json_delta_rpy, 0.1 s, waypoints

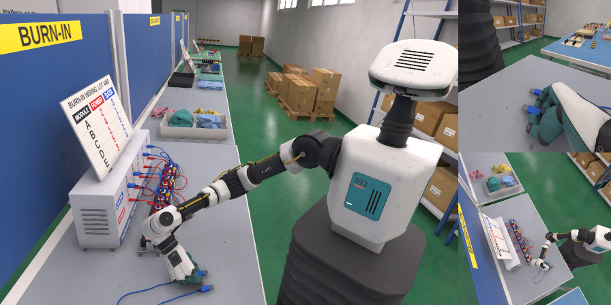R 289 -349 850, -50 26 -83, 45 89 1, 3, tips 18 33 107, 18 58 108, 6 43 67, -10 40 59, -21 40 54. Base. Camera 732 95 1619, -69 -57 -44, -66 74 8

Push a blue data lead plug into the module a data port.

{"arm": {"position": {"x": 4.6, "y": 1.4, "z": 39.1}, "rotation": {"roll": 0.1, "pitch": 0.3, "yaw": -0.1}, "grip": 0.00, "thumb": {"thumb_x": 0.0, "thumb_y": 9.0, "thumb_z": -4.0}, "index": {"index_x": 2.0, "index_y": -10.0, "index_z": -5.0}, "middle": {"middle_x": 0.0, "middle_y": 0.0, "middle_z": -3.7}, "ring": {"ring_x": 0.0, "ring_y": 1.2, "ring_z": -3.6}, "little": {"little_x": -0.1, "little_y": 1.3, "little_z": -2.5}}, "base": {"forward": -0.1, "left": 0.0, "turn_left": 0.0}}
